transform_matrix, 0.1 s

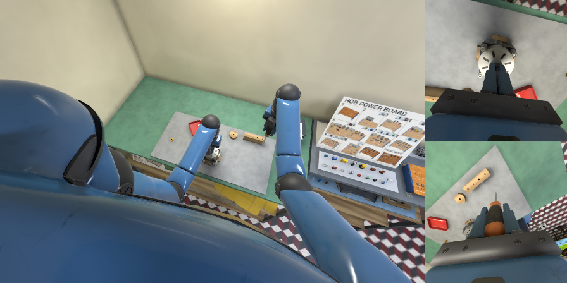R 600 -20 241, -1 0 -100, -34 -94 0, 30. L 465 214 103, 0 0 -100, -11 99 0, 7. Base. Head 25 60. Camera 91 29 912, 45 21 -87, 43 -90 0
right matrix: 0.942 -0.336 -0.007 0.600 -0.336 -0.942 -0.002 -0.020 -0.006 0.004 -1.000 0.241; gripper: 0.030
left matrix: -0.994 -0.108 -0.002 0.465 -0.108 0.994 -0.001 0.214 0.002 -0.001 -1.000 0.103; gripper: 0.007
base: 0.000 0.000 0.000
head: 0.441 1.053

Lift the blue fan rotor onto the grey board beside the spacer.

right matrix: 0.942 -0.336 -0.006 0.600 -0.336 -0.942 -0.002 -0.020 -0.005 0.004 -1.000 0.241; gripper: 0.024
left matrix: -0.994 -0.109 0.000 0.465 -0.109 0.994 -0.001 0.213 0.001 -0.001 -1.000 0.111; gripper: 0.000
head: 0.438 1.053
